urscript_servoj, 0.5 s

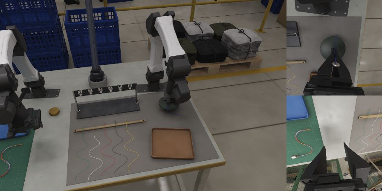R joints 12 22 78 73 82 -2, 401 -204 918, 7 17 -98, -26 96 14, 56. L joints -11 2 115 80 94 -16, 216 356 892, -30 1 -95, 9 100 -2, 3. Camera 1010 169 1581, -75 6 -66, 8 100 0
servoj([0.2088, 0.3882, 1.3659, 1.2803, 1.4231, -0.0369]) # right
rq_move(66) # right
servoj([-0.1980, 0.0397, 2.0021, 1.4010, 1.6426, -0.2817]) # left
rq_move(244) # left

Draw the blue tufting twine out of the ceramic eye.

servoj([0.4272, 0.2937, 1.5256, 0.9443, 1.2482, -0.0845]) # right
rq_move(76) # right
servoj([-0.0737, -0.0010, 1.8820, 1.4116, 1.7534, -0.6929]) # left
rq_move(255) # left
